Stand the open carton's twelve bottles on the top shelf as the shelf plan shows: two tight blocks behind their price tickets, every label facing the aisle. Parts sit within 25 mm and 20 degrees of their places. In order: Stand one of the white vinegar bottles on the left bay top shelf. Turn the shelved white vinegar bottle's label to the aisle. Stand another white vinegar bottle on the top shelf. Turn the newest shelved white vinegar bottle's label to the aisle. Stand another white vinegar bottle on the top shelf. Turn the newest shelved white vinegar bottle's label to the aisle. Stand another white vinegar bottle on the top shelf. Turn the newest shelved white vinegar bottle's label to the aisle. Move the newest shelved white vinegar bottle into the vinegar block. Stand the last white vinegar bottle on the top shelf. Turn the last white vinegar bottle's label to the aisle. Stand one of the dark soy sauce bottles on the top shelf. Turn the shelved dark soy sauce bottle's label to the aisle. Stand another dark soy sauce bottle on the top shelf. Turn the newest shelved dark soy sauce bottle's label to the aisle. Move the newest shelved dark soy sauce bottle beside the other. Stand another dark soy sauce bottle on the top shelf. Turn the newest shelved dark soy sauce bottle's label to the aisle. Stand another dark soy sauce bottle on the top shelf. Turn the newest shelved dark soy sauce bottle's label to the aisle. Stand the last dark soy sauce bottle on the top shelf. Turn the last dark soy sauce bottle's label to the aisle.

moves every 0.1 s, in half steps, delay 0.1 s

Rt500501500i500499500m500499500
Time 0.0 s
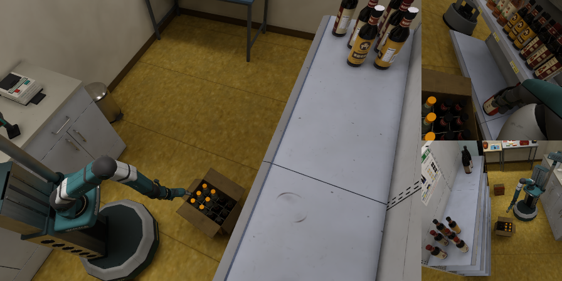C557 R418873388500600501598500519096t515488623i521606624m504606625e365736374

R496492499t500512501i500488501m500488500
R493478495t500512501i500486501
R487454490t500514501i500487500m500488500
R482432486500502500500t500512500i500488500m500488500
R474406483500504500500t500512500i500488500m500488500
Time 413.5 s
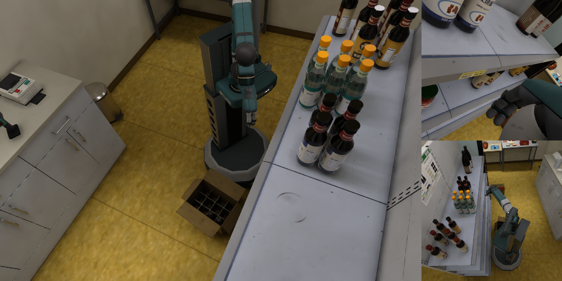C557 R518711409500600505499505400054t515512625i521581625m504581626e515662524

R500540500e500542500
R500542500e500542500
R500544500e500542500
R500542500e500542500
R500540500e500542500
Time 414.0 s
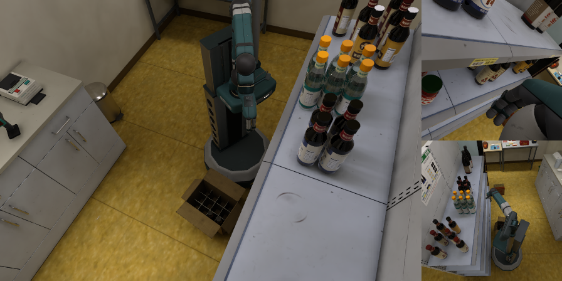C557 R518722409500600505499505400054t515512625i521581625m504581626e515673524

R500542500e500542500
R500542500e501542498
R500542500e501542498
R500542500e500542500
R500540500e500542500
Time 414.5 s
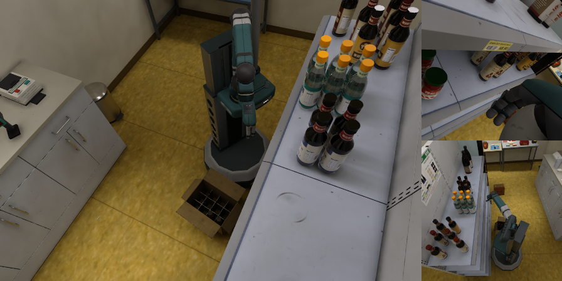C557 R518733409500600505499505400054t515512625i521581625m504581626e515684524

R500534500e501542498
R500528500e501540498
R498522499e501530498
R498514499e501516498
R500508500e500506500
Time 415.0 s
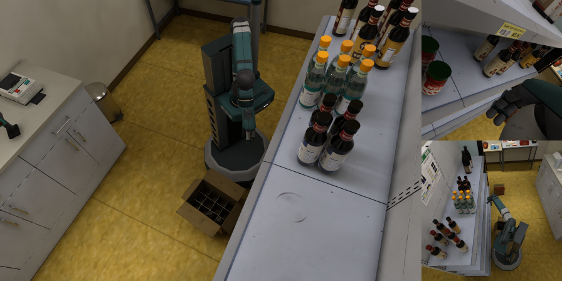C557 R518740409500600505499505400054t515512625i521581625m504581626e515693524

hold
hold
hold
R500506500
R500520500e500518500
R500536500e500536500
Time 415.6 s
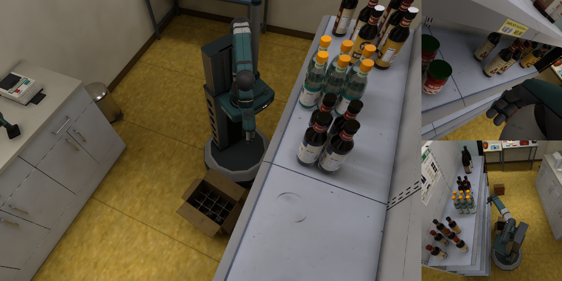C557 R518742409500600505499505400054t515512625i521581625m504581626e515694524

R500548500e500546500
R500552500e500544500
R500550500e500544500
R500542500e500544500
R500532500e501544498
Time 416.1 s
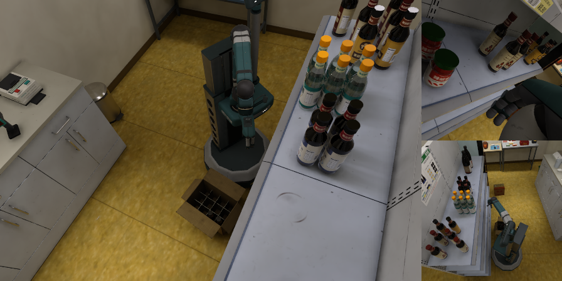C557 R518755409500600505499505400054t515512625i521581625m504581626e515706524

R500516500e501528498
hold
hold
hold
hold
R493522495t500505500i500495500m500495500
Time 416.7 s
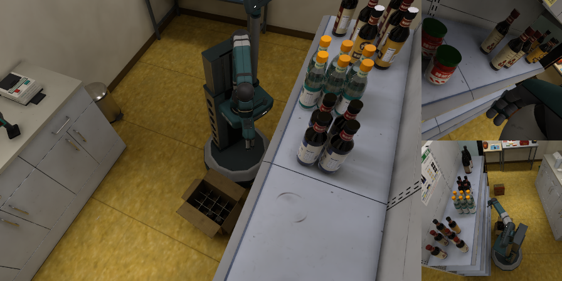C557 R518757409500600505499505400054t515512625i521581625m504581626e515709524

R487546490501498503500
R476580484500498506500
R468610479499498508500t501507499i500496500m500497499
R460632476499498508500t501500500i500499500m500499500
R457640474498496510500t500499500
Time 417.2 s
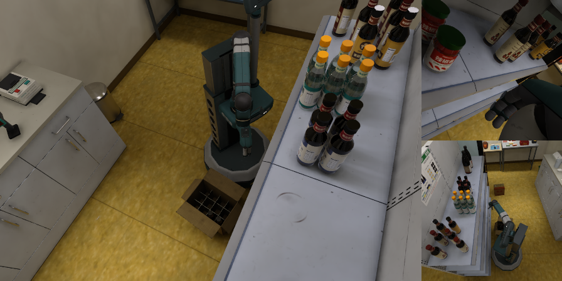C557 R512776406496600505500505400041t515519624i521575625m504575625e516709518

R454642475498496510500t500498500m500501500
R453642477498498510500
R451644478498498510500
R448644479498498510500
R447644481500496511500
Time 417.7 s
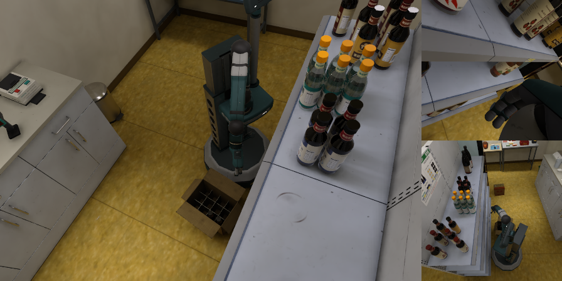C557 R500813399488599505502505400043t515518624i521576625m504576625e513710495

R447642481500496511500
R446644483498498510500
R446642483498498510500
R446642485500498511500
R445642487500498511500
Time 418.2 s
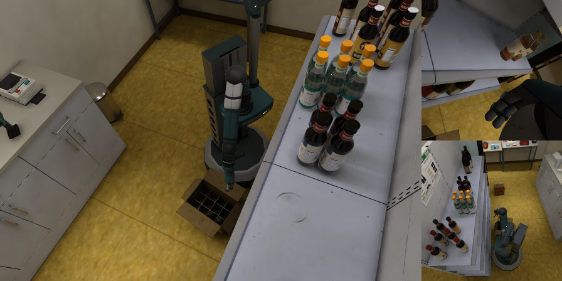C557 R487850395479598505505506400043t515518624i521576625m504576625e503723462

R442644488500498511500
R442642488500496511500
R442642490500496511500
R441640492500498511500
R443642492501498509500
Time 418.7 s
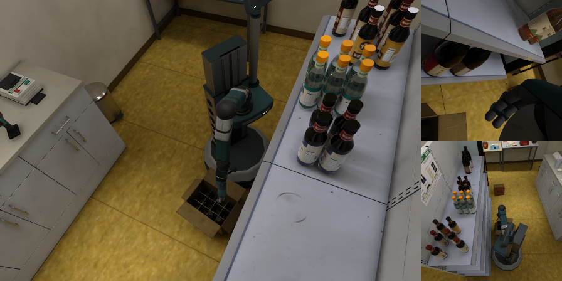C557 R472887392470595506506508401043t515518624i521576625m504576625e489752439

R442642494501498509500
R441640496500498511500
R443638497500498511500
R451636498501498509500
R464630499501498507500
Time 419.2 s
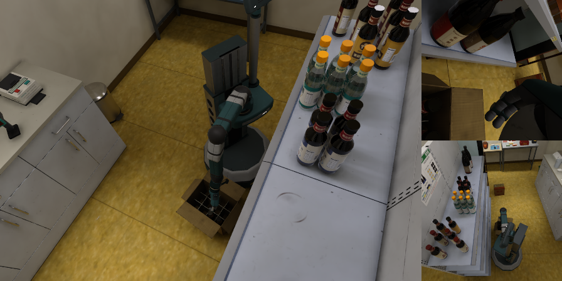C557 R457924391463593507507511401043t515518624i521576625m504576625e478788433

R479620498
R492606499
R498578499
R501550498
R501524498
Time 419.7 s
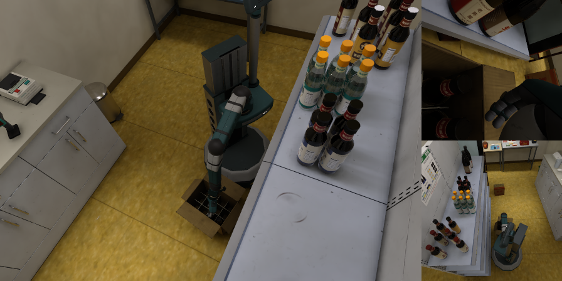C557 R453949391461592508508512401043t515518624i521576625m504576625e478810435

hold
hold
hold
R502510501487500506500
R505520504476500512500
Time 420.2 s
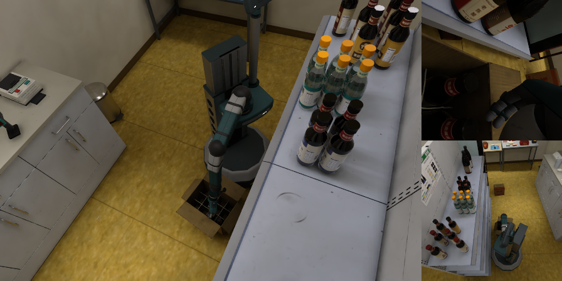C557 R453953391459591505507508401043t515518624i521576625m504576625e478815436

R506528507473500513500
R503530503478500513500
R503530503486500507500
R501528503
R502524501
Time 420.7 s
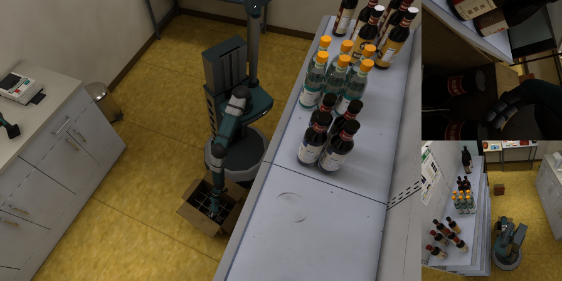C557 R454960391452587491508493401043t515518624i521576625m504576625e480827439

R500520500
hold
R498506499
Rm499503501
hold
Rt500506500i500494500m500502501
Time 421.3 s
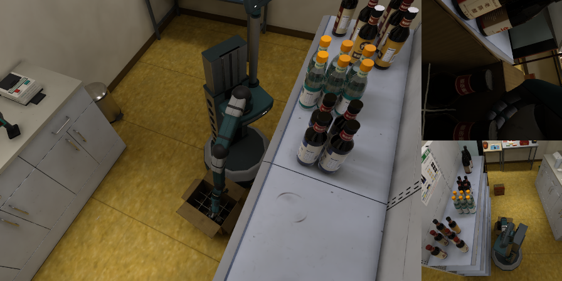C557 R454962391452587490508493401042t515518624i521576625m504574625e481830440

Rt500512500i500488500
Rt500512500i500488500m500501500
Rt500510500i500502500
Rt500505498i500496498m500497499
Rt502515494i499485495m500493498
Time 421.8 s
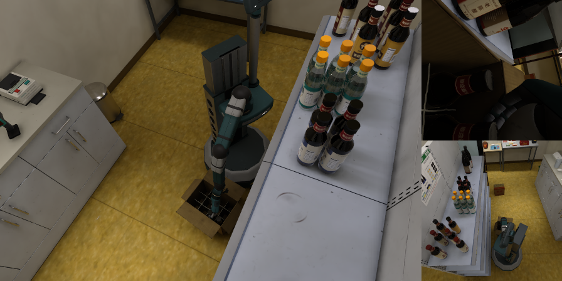C557 R454962391452587490508493401028t515529624i521571626m504573625e481830440

Rt503524490i499476492m500489497
Rt502523492i499480494m500492498
R500500500t502518494i499484495m500494499
R499500497t502519494i499484496m500495499
R498500495
hold
